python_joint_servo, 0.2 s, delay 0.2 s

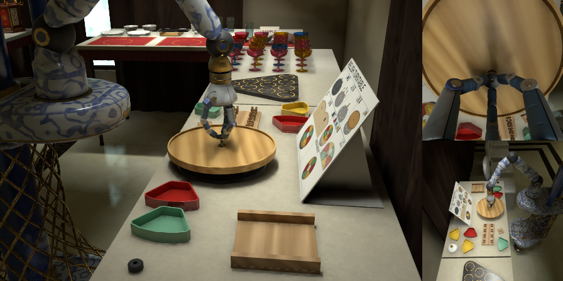R joints 9 43 17 108 -21 33 -115, 505 31 95, -1 0 -100, -72 69 0, 20, tips 0 -17 145, 16 9 145, -17 8 146. Torso joints 576. Base. Camera 682 -1132 574, -16 91 -39, 99 16 -2
arm.servo_j([0.162, 0.742, 0.292, 1.882, -0.367, 0.574, -2.010])
arm.gripper.move(0.020)
arm.move_thumb(0.000, -0.017, 0.145)
arm.move_index(0.016, 0.009, 0.145)
arm.move_middle(-0.017, 0.008, 0.146)
torso.move(0.576)
base.move(0.000, 0.000, 0.000)

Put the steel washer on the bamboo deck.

arm.servo_j([0.145, 0.776, 0.271, 1.877, -0.373, 0.541, -2.006])
arm.gripper.move(0.006)
arm.move_thumb(0.000, -0.009, 0.141)
arm.move_index(0.004, 0.002, 0.139)
arm.move_middle(-0.005, 0.002, 0.139)
